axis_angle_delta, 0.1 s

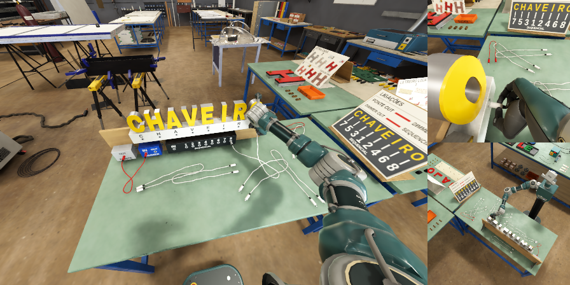R 689 -362 150, 58 18 -80, -12 -95 -30, 0, tips 15 35 106, 19 54 109, 7 45 63, -11 42 56, -22 41 52. Base. Head -11 46. Camera 129 -20 668, 68 -14 -72, -20 -98 0

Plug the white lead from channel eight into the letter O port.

position: 0.7 0.0 0.1; rotation: 0.14 -0.79 0.59 0.2; thumb: 0.6 2.0 -1.3; index: 0.5 -2.2 -1.6; middle: 0.0 0.0 0.0; ring: 0.0 0.0 0.0; little: 0.1 -0.1 0.1
base: 0.0 0.0 0.0
head: 0.1 0.0
